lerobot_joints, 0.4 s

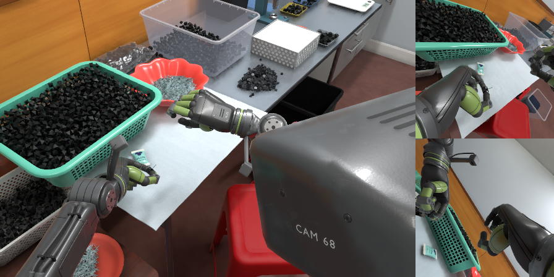R joints 1 32 21 109 95 -37 -79, 529 -348 176, 90 11 -42, 30 56 78, 6, tips 17 31 106, 18 62 108, 7 43 74, -10 40 66, -22 39 59. L joints 70 -2 -84 63 74 -31 73, 516 -253 76, -33 -77 -55, -94 25 21, 5, tips 19 -32 107, 18 -58 108, 6 -45 63, -10 -43 56, -22 -42 51. Torso joints 288. Camera 82 163 725, 42 -61 -67, -80 -59 4
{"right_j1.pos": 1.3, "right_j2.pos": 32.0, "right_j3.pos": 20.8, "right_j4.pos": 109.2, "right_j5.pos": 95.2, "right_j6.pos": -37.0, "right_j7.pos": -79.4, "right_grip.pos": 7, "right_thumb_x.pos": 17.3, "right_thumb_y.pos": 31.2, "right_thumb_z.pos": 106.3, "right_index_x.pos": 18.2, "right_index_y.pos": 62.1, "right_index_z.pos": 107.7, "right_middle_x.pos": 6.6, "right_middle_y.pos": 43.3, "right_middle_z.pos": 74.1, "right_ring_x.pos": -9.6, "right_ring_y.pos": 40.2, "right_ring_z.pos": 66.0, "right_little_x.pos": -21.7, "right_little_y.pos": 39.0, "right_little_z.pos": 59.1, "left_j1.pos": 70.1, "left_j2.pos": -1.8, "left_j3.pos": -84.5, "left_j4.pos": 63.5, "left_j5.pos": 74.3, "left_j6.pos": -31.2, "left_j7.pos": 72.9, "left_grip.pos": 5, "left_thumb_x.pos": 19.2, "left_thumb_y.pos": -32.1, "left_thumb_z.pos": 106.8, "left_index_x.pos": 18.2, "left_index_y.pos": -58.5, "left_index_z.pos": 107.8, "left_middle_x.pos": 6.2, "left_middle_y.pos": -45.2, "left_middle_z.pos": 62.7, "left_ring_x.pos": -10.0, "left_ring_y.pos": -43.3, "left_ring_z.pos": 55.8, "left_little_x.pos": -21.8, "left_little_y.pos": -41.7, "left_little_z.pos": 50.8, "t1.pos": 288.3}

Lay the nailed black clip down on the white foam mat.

{"right_j1.pos": 1.3, "right_j2.pos": 32.1, "right_j3.pos": 20.8, "right_j4.pos": 109.3, "right_j5.pos": 95.1, "right_j6.pos": -36.9, "right_j7.pos": -79.2, "right_grip.pos": 7, "right_thumb_x.pos": 17.9, "right_thumb_y.pos": 30.8, "right_thumb_z.pos": 106.1, "right_index_x.pos": 17.9, "right_index_y.pos": 62.7, "right_index_z.pos": 107.2, "right_middle_x.pos": 6.6, "right_middle_y.pos": 43.2, "right_middle_z.pos": 73.5, "right_ring_x.pos": -9.7, "right_ring_y.pos": 40.3, "right_ring_z.pos": 65.5, "right_little_x.pos": -21.5, "right_little_y.pos": 39.0, "right_little_z.pos": 59.2, "left_j1.pos": 72.6, "left_j2.pos": -4.2, "left_j3.pos": -91.9, "left_j4.pos": 63.5, "left_j5.pos": 62.1, "left_j6.pos": -31.3, "left_j7.pos": 75.4, "left_grip.pos": 0, "left_thumb_x.pos": 21.2, "left_thumb_y.pos": -52.0, "left_thumb_z.pos": 96.0, "left_index_x.pos": 23.2, "left_index_y.pos": -39.0, "left_index_z.pos": 95.0, "left_middle_x.pos": 6.2, "left_middle_y.pos": -44.4, "left_middle_z.pos": 63.4, "left_ring_x.pos": -10.4, "left_ring_y.pos": -43.0, "left_ring_z.pos": 55.7, "left_little_x.pos": -21.2, "left_little_y.pos": -41.4, "left_little_z.pos": 51.1, "t1.pos": 288.0}
